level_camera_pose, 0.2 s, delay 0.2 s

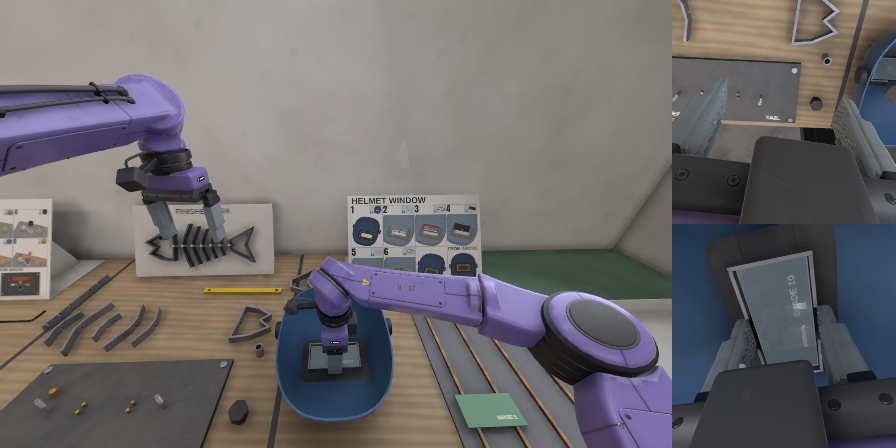R -3 494 308, 0 100 -1, 3 -1 -100, 56. L -276 218 375, 0 100 0, 99 0 -11, 94. Base. Camera 512, 0 47 88, 100 0 0
R499623327500600499503499400056 L431555344500600500599500489094 B500500500

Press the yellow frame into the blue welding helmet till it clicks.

R507602329500600499503499400070
